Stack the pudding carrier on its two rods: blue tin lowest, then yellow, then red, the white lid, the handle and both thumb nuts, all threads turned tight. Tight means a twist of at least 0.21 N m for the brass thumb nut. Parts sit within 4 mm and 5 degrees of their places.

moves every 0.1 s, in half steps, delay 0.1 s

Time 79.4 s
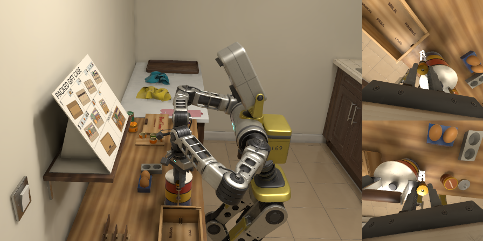C526 R504709570500600500486500599027e509657642 L504709535500600500459500591025e544670477

R500500500500606500500 L500500500500612500500
R500500500500608500500 L499500502500612500500
R499500502500608500500 L499500502500610500500e500496500
R499500502500606500500 L499500502500610500500
R501500503500606500500e503490502 L499500502500612500500
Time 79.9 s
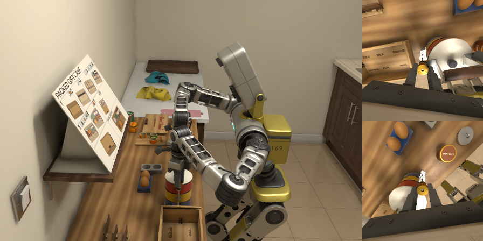C526 R504709570500600500576500565027e510653642 L504709535500600500558500581025e544670477

R501500503500600500500 L499500502500604500500
R501500503500562500500 L501500503500564500500
R501500503500514500510 L501500503500516500510
R501500503500458500504 L501500503500458500505
R501500503502414501500 L502500501500410500500
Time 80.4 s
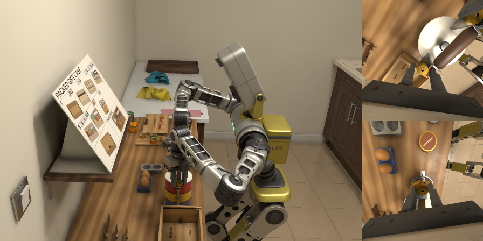C526 R504709570500600500593500536035e511652642 L504709535500600500583500556030e543671477

R500500500500396500500 L501500498500392500500
R501500498500394500500 L501500498500390500500
R500500500500394500500 L500500500500390500500e503494499
R500500500500394500500 L500500500500390500500
R501500498500394500500 L500500500500388500500
